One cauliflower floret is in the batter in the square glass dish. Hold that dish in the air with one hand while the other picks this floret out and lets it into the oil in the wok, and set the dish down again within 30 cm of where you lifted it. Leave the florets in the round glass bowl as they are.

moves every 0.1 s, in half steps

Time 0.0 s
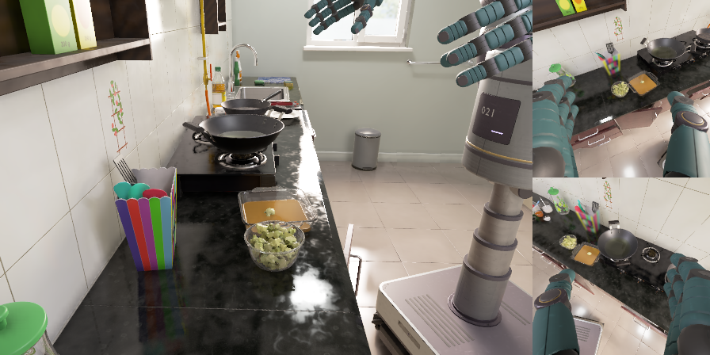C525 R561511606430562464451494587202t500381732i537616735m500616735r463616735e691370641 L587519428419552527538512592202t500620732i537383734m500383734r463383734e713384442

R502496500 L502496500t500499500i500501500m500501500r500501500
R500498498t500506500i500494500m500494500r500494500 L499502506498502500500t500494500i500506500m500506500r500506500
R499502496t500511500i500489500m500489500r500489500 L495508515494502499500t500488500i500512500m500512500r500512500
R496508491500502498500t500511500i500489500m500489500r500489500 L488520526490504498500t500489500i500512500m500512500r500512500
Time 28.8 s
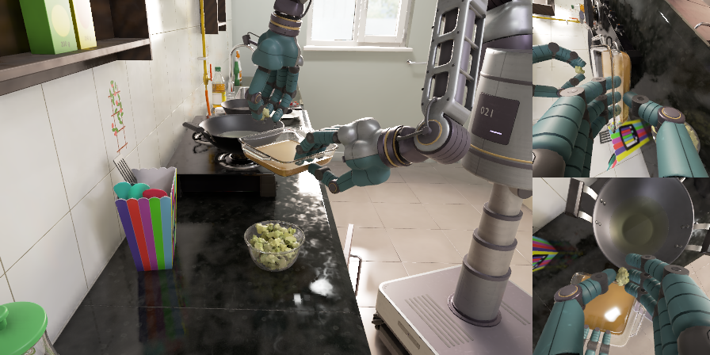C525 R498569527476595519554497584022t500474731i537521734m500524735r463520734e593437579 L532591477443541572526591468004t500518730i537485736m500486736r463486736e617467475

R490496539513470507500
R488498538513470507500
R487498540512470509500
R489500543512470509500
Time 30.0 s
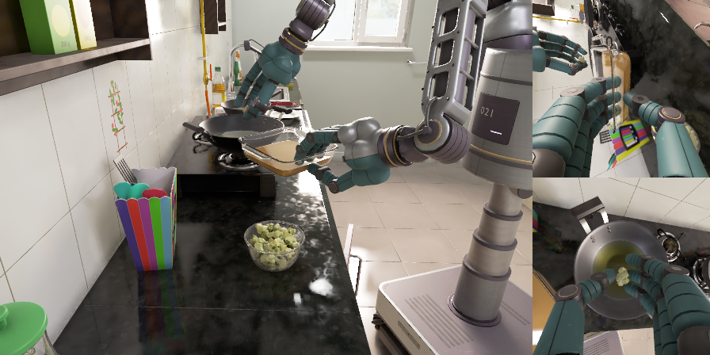C525 R487575551447583518494475597022t500474731i537521734m500524735r463520734e596427589 L532591477443541572526591468005t500518730i537486736m500486736r463486736e617467475

R497548524507480506500
R498548520507484506500
R499548516505488505500
R500544510503490505500
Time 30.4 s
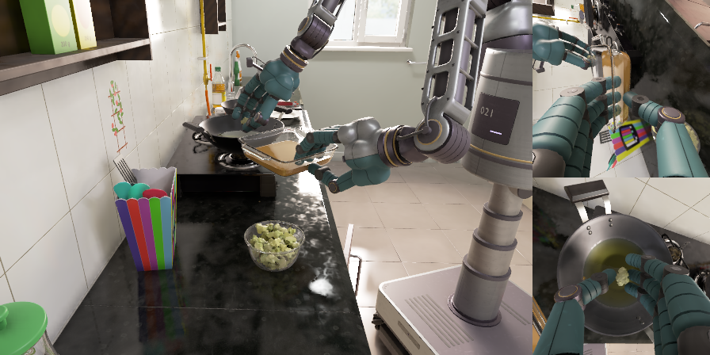C525 R485586554442580515483470594022t500474731i537521734m500524735r463520734e594432589 L532591477443541571526591468005t500518730i537486736m500486736r463486736e617467475

R500534510502492502500 Lr500517492
R503522507502494502500
R503508505
hold
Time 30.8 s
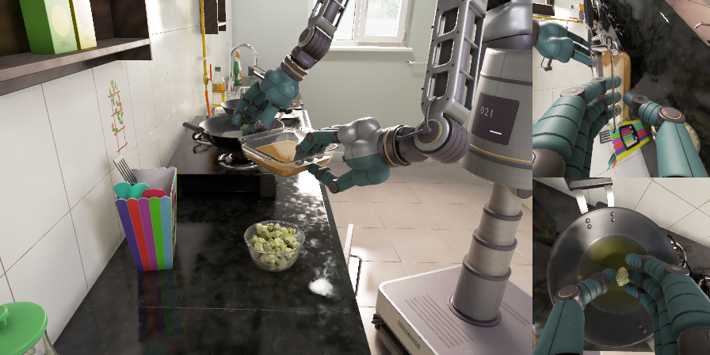C525 R485591555441579514480469593022t500474731i537521734m500524735r463520734e592435588 L532591477443541571526591468005t500518730i537485736m500486736r463486736e617467475

Rt500502499
hold
hold
Rt500501500m500498499
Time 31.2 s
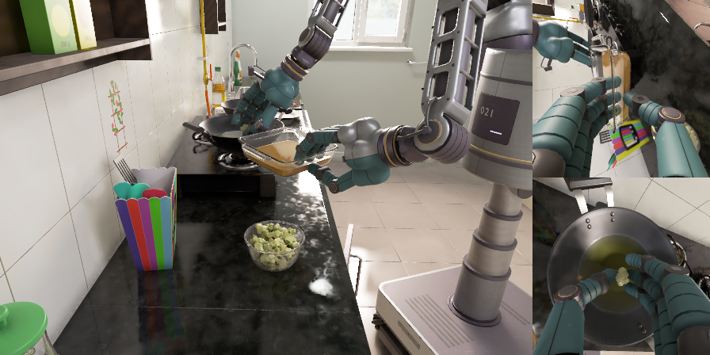C525 R485591555441579514480469593022t500474731i537521734m500524735r463520734e592435588 L532591477443541572526591468005t500518730i537485736m500486736r463486736e617467475

Rm500499500
Rt500499500i500501500m500501500r500501500
Rt500499500i500502500m500502500r500502500
Rt500498500i500503500m500502500r500503500
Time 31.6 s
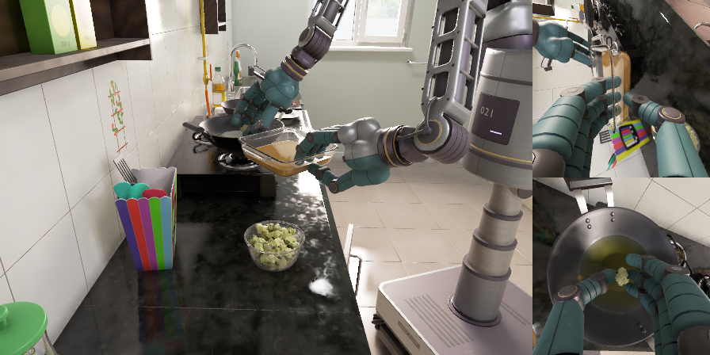C525 R485591555441579514480469593024t500473732i537523734m500526735r463521734e592435588 L532591477443541572526591468005t500518730i537485736m500486736r463486736e617467475

Rt500497500i500503500m500503500r500504500
Rt500491500i500509501m500508500r500511501
Rt500488500i500513501m500511500r500514501
hold
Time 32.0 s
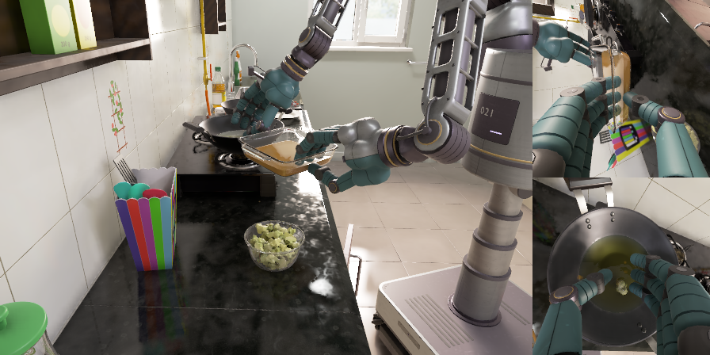C525 R485591555441579514480469593039t500466732i537531734m500533735r463531735e592435588 L532591477443541572526591468005t500518730i537485736m500486736r463486736e617467475

Ri500507500r500506500
hold
hold
hold
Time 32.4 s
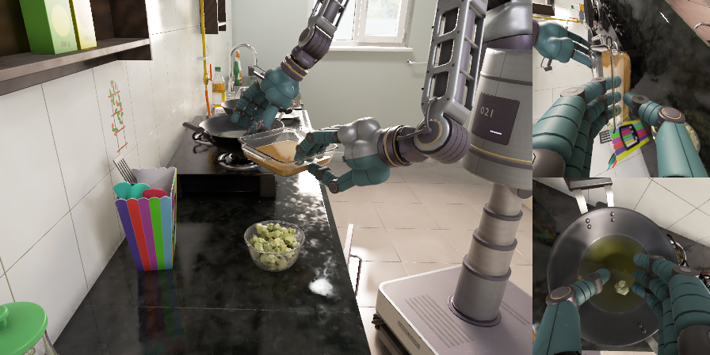C525 R485591555441579514480469593049t500460732i537538735m500537735r463537735e592435588 L532591477443541572526591468005t500518730i537485736m500486736r463486736e617467475

hold
hold
hold
hold
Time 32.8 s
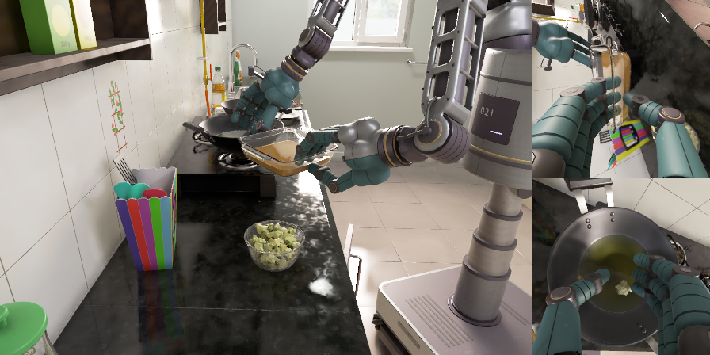C525 R485591555441579514480469593049t500460732i537538735m500537735r463537735e592435588 L532591477443541572526591468005t500518730i537485736m500486736r463486736e617467475

hold
hold
hold
hold
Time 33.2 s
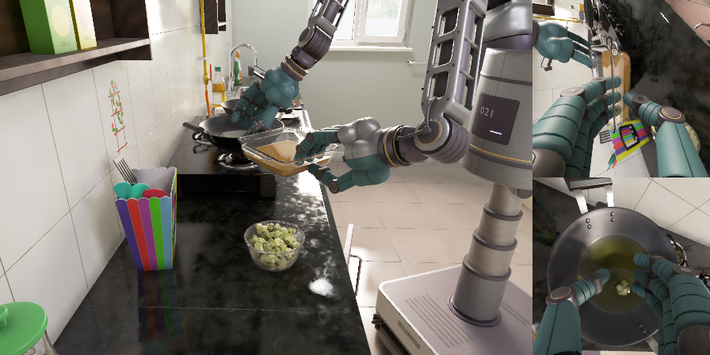C525 R485591555441579514480469593049t500460732i537538735m500537735r463537735e592435588 L532591477443541572526591468005t500518730i537485736m500486736r463486736e617467475

hold
hold
hold
hold
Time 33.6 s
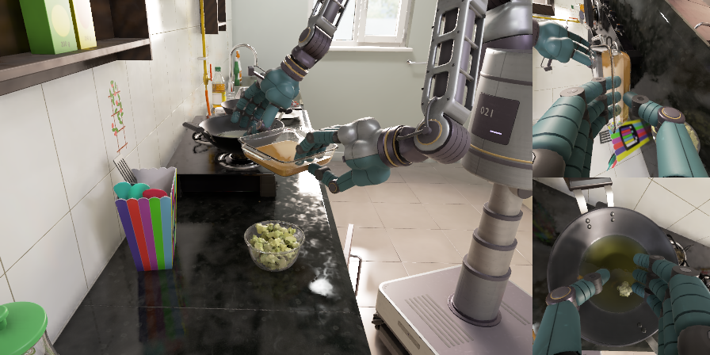C525 R485591555441579514480469593049t500460732i537538735m500537735r463537735e592435588 L532591477443541572526591468005t500518730i537485736m500486736r463486736e617467475

R504486501 L503494503507496506500
R504472501 L505496507507494506500
R504452501 L506496511507490506500
R504438501 L507498514507486506500
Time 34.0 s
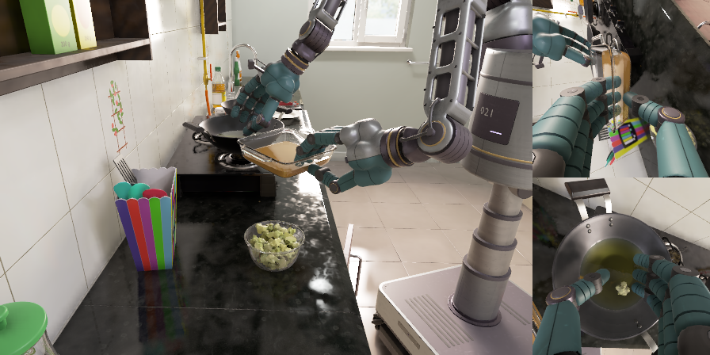C525 R485584555441579514480469593049t500460732i537538735m500537735r463537735e594432589 L532592478439541568527591470004t500518730i537486736m500486736r463486736e617466476

R504422501 L506502518505480505500t500479492
R505414503 L508506522505476505500
R516412510 L507508526507474506500e495492532
R527418518 L506510528507472506500e495492534
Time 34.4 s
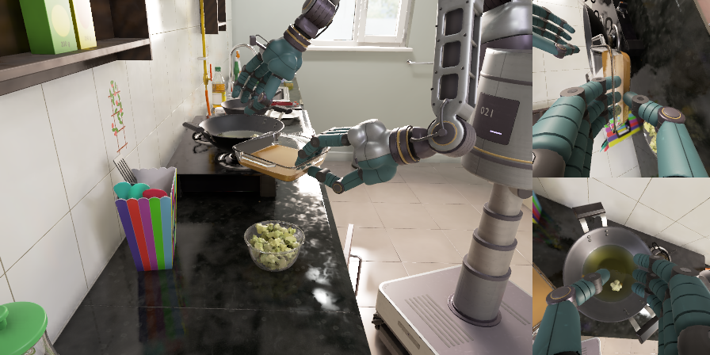C525 R487567556440579513480469593049t500460732i537538735m500537735r463537735e600420593 L533595482427541555533591476004t500518730i537486736m500486736r463486736e616461482

R543428529 L506510528507472506500e496492528
R555442538 L506512528507472506500e497492524
R567458543 L509512526507472506500e495500523
R572470546 L506510530507472508500e495502525
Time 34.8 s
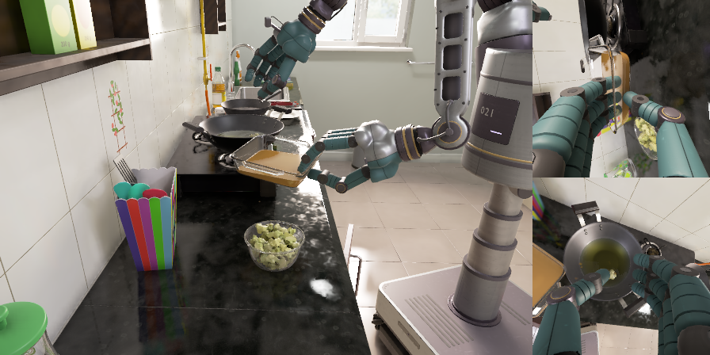C525 R497557563440579513480469593049t500460732i537538735m500538735r463537735e609407600 L533599487418541539538591484004t500519730i537486736m500486735r463487735e615458490

R574474548 L504512529505472507500e493506533
R573478550 L503512533503472505500e493504542
R573476550 L504512531503472507500e493506542
R572478548 L504510529503472507500e493514535
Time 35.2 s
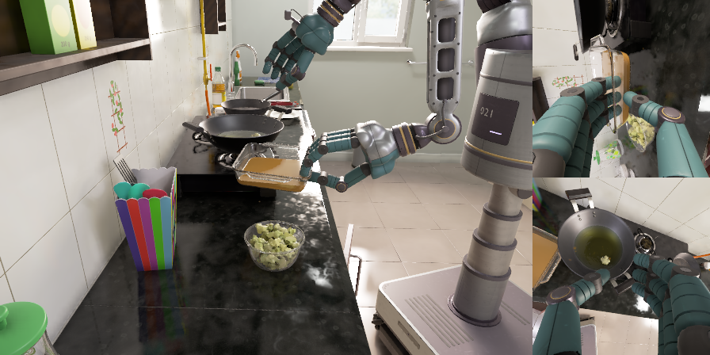C525 R514552575440579513480470593049t500460732i537538735m500538735r463537735e618397609 L534604493411542517542591494004t500519730i537485736m500486735r463487735e614458499

R565478542 L506510528502472509500e492518537
R554480534 L503510525502470509500e493522543
R542490523 L503518525502472509500e493532543
R528492514 L503528525503474507500e492542545
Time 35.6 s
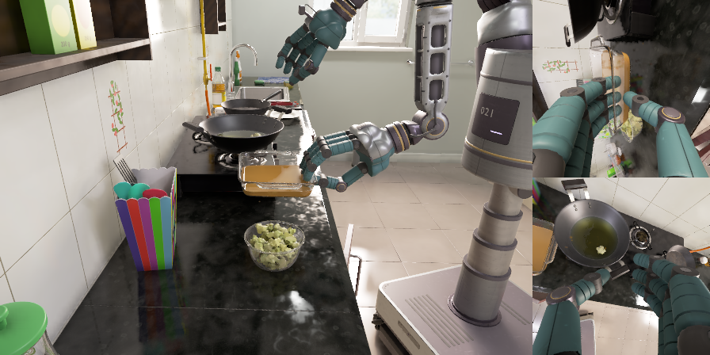C525 R524549581440579513480470593049t500460732i537538735m500538735r463537735e626391615 L534609498410543496543590505004t500519730i537485736m500486735r463487735e613460509

L502540519503480507500e491554533
R506496501 L501550513501486506500e491566523
L503552505e492570510
L502548500500498508500e493566503
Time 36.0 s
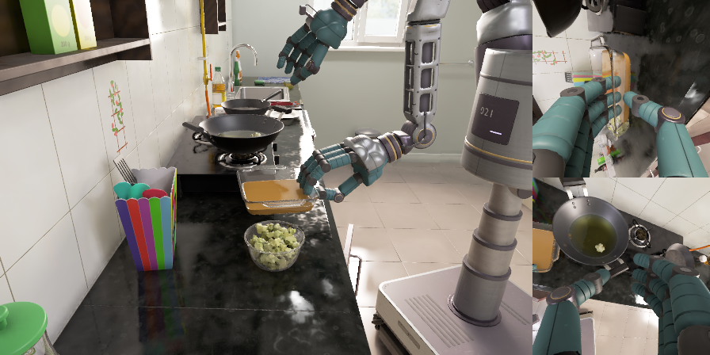C525 R524549582441579514480469593049t500460732i537538735m500538735r463537735e626390615 L534622500411545488544589510004t500519730i537485736m500486735r463487735e612470515

L502544498501500506500e495562495
L504542499499502506500e497558497
L504538501499502504500e498546502
L502530500500502500500e498530498
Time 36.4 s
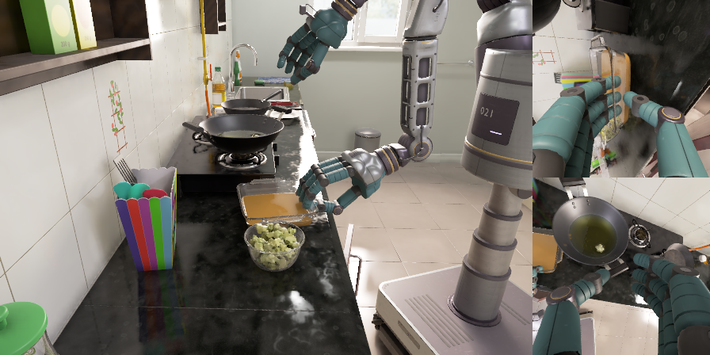C525 R524548582441579514480469593049t500460732i537538735m500538735r463537735e627390615 L534633501413547488546588510004t500519730i537485736m500486735r463487735e611479515

L500516498501502496500e499508494
L500504498502502492500e500488492
R506496499 L500494498502502492500t500476490i500516493m500515493r500514493e501476496
L504496499500500492500e501476494
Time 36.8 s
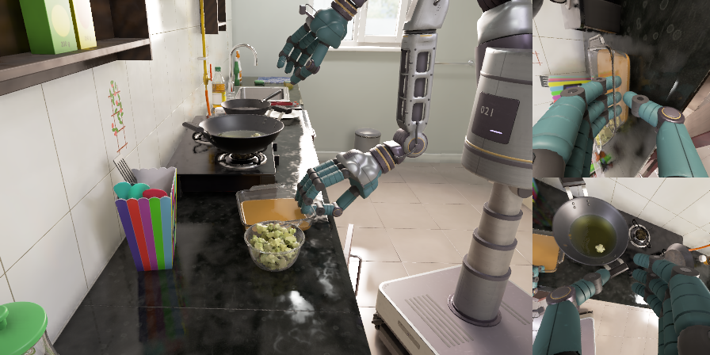C525 R525549582441579514480469593049t500460732i537538735m500538735r463537735e626390615 L533635500418556490555583511004t500518730i537486736m500486735r463487735e611476513

L504500499500500490500e501480494
L500496498500500490500e501478494
L500498498502500490500i500512494e502478492
L504500499504500491500e501484486
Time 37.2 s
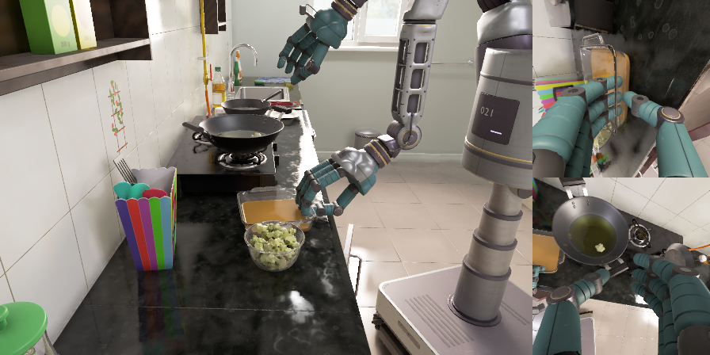C525 R524549582441579514480469593049t500460732i537538735m500538735r463537735e626390615 L534637500424564490563577511002t500518730i537488735m500488734r463488734e612471513

L502496498504502493500e501486486
L502494498503502497500e501488494
R504496499 L504494499502500498500e501496496
Le500502492
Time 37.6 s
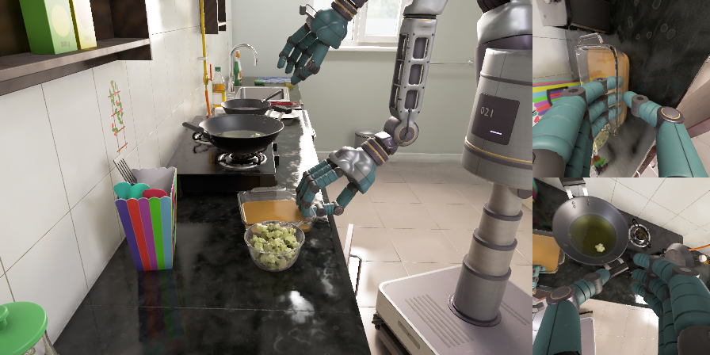C525 R525549582441579514480469593049t500460732i537538735m500538735r463537735e626390615 L534637500427567491566574511001t500518731i537489734m500488734r463488734e612468512

Lm500512495r500513495e499504494
Le499506496
Le499504494
Le499504494
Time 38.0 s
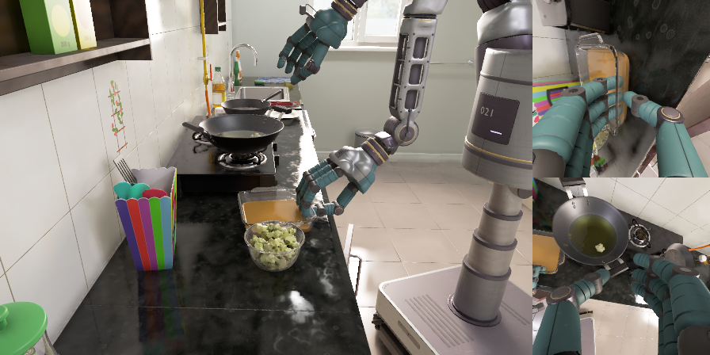C525 R524549582441579514480469593049t500460732i537538735m500538735r463537735e626390615 L534637500427567491567574511001t500518731i537489734m500488734r463488734e612468512

Le499504494
Le499504494
Le499504494
Le499504494
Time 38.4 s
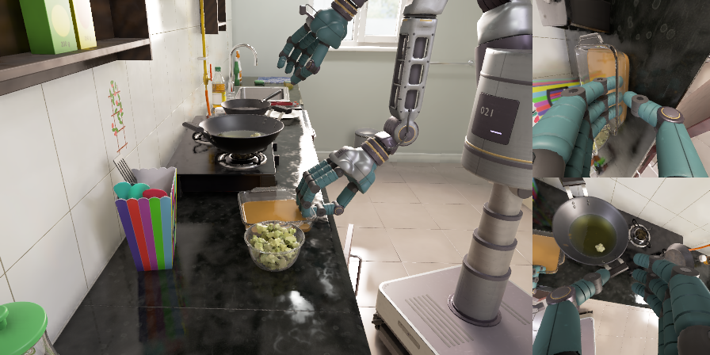C525 R524549582441579514480469593049t500460732i537538735m500538735r463537735e626390615 L534637500427567491567574511001t500518731i537489734m500488734r463488734e612468512

Lt500476489i500510496e499504494
Le499506494
Le499506494
L504496501e499508496
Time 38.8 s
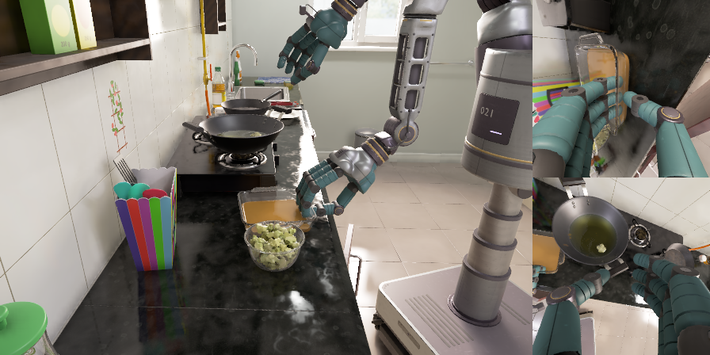C525 R524549582441579514480469593049t500460732i537538735m500538735r463537735e626390615 L534637500427567491566574511001t500518731i537489734m500488734r463488734e612468512

L502500500e499508496
Le499510496
Le499508496
Le499506494
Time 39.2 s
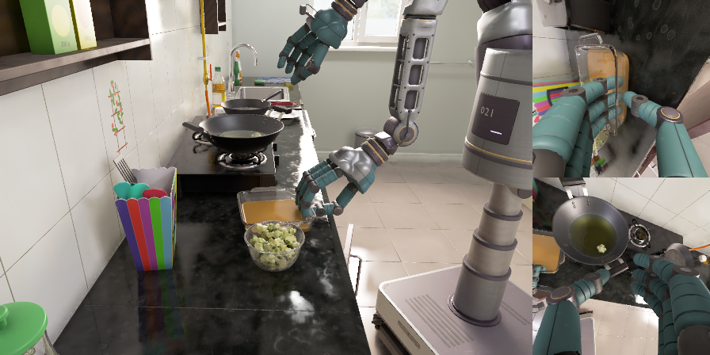C525 R525548582441579514480469593049t500460732i537538735m500538735r463537735e626390615 L533637500427567491566574512001t500517730i537488735m500488734r463488734e612468512

Le499506494
Le499508494
Le499506496
L504492499505500505500
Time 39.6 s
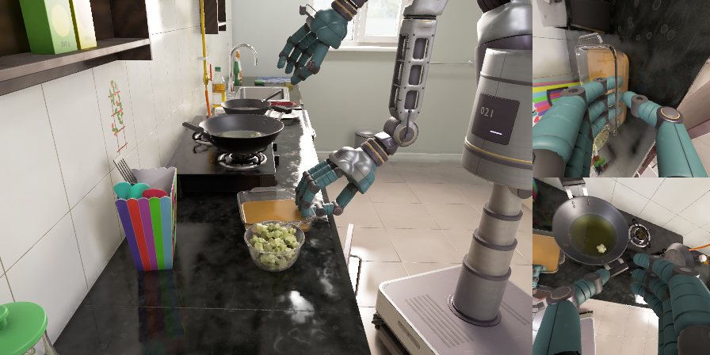C525 R525549582441579514480469593049t500460732i537538735m500538735r463537735e626390615 L533637501426567491566574512001t500517730i537488735m500488734r463488734e612468512

hold
L500496498497500497500t500485493i500506497m500507497r500508497
L498492500494500491500t500497499i500501500m500501500r500502500
L502488500496500489500t500501500i500499500m500499500r500499500
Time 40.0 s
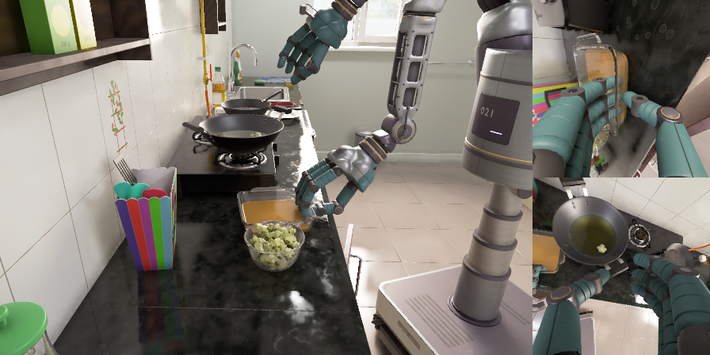C525 R525548582441579514480469593049t500460732i537538735m500538735r463537735e626390615 L533637500428569490568572511002t500517730i537487735m500487735r463487735e612467513

L502484498500500490500t500502500i500499500m500499500r500499500
L502484498502500490500t500502499i500498499m500498499r500498499
L503484497502500488500t500502500i500498500m500497500r500497500
L503482497502500488500t500508500i500490500m500490500r500490500
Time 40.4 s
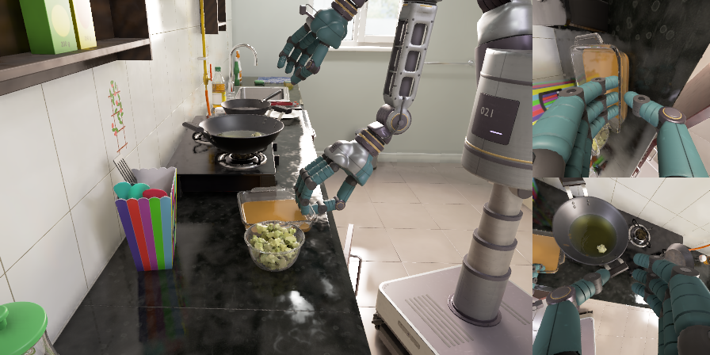C525 R525548582441579514480469593049t500460732i537538735m500538735r463537735e626390615 L534635500435576491575566511009t500521731i537485735m500484734r463484735e613461512

L504478499502500488500t500514501i500485500m500486500r500486500
L508470500502500488500t500511501r500488500
L512454501500500490500t500506501
L516440499500500492500t500501500
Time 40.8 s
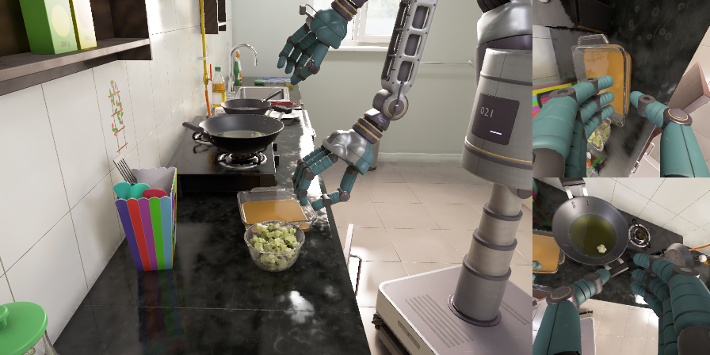C525 R524549582441579514480469593049t500460732i537538735m500538735r463537735e626390615 L535628501441580492579560511033t500533732i537471735m500471734r463471735e615452511

L524434503
L530430502
L540428504500500502500
L542428507501500504500
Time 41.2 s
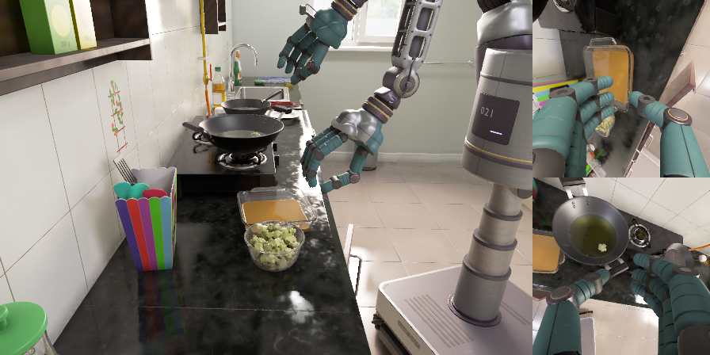C525 R524549582441579514480469593049t500460732i537538735m500538735r463537735e626390615 L542613501441580492580559512033t500532732i537470735m500471734r463471735e621436511

L540436504499498504500
L532448503499500504500
L524464503
L514478501500500502500
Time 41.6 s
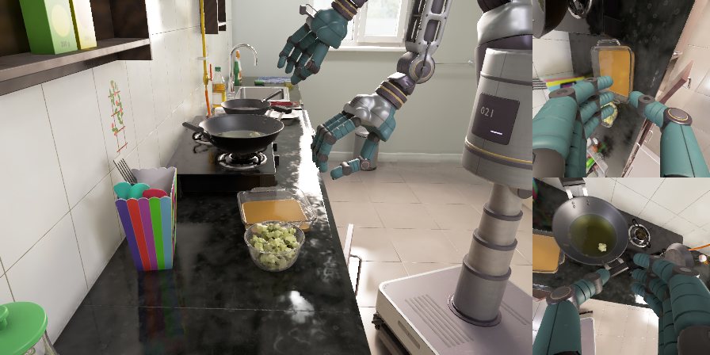C525 R525548582441579514480469593049t500460732i537538735m500538735r463537735e626390615 L548603502439579492578562512033t500532732i537470735m500471734r463471735e625426511

hold
hold
hold
L504496499
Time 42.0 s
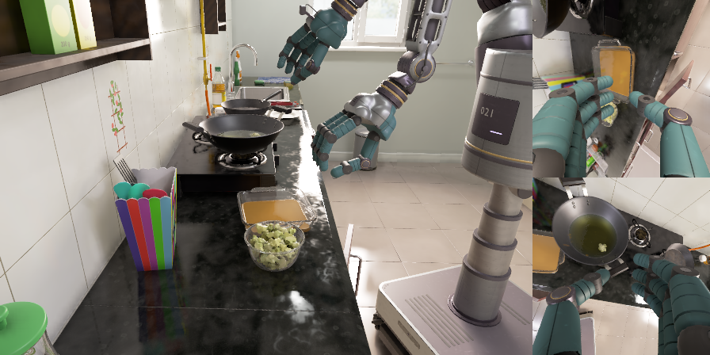C525 R524549582441579514480469593049t500460732i537538735m500538735r463537735e626390615 L548603502439579491578562512033t500532732i537470735m500471734r463471735e626425512

hold
hold
hold
hold
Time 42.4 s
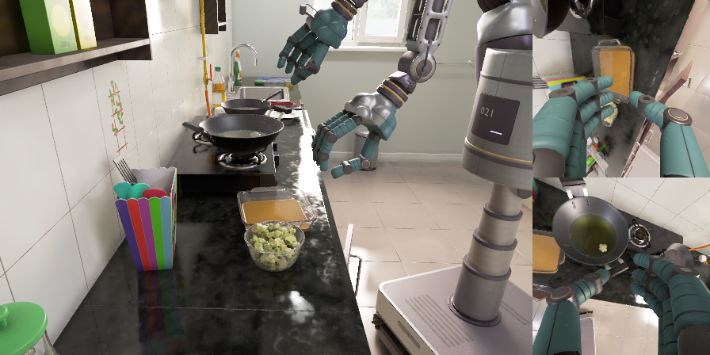C525 R525548582441579514480469593049t500460732i537538735m500538735r463537735e626390615 L548603502439579491578562512033t500532732i537470735m500471734r463471735e626425512

hold
hold
hold
hold
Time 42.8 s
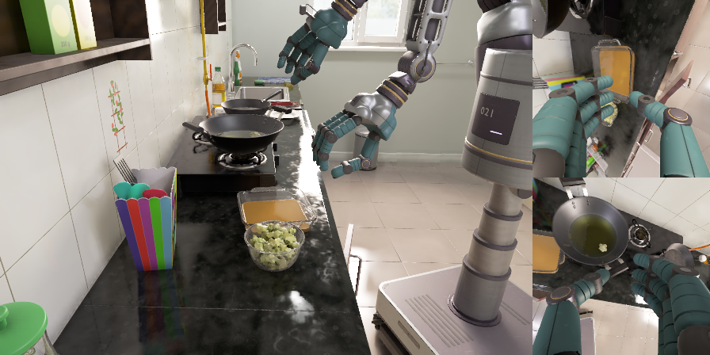C525 R525548582441579514480469593049t500460732i537538735m500538735r463537735e626390615 L548603502439579491578562512033t500532732i537470735m500471734r463471735e626425512

hold
hold
hold
hold
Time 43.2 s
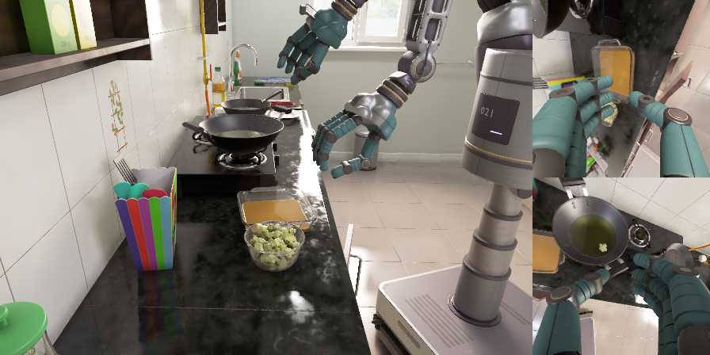C525 R525548582441579514480469593049t500460732i537538735m500538735r463537735e626390615 L548603502439579491578562512033t500532732i537470735m500471734r463471735e626425512

hold
hold
hold
hold
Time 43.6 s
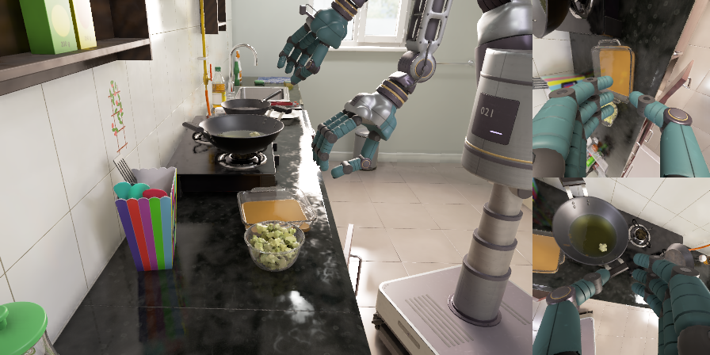C525 R525548582441579514480469593049t500460732i537538735m500538735r463537735e626390615 L548603502439579491578562512033t500532732i537470735m500471734r463471735e626425512

hold
hold
hold
hold
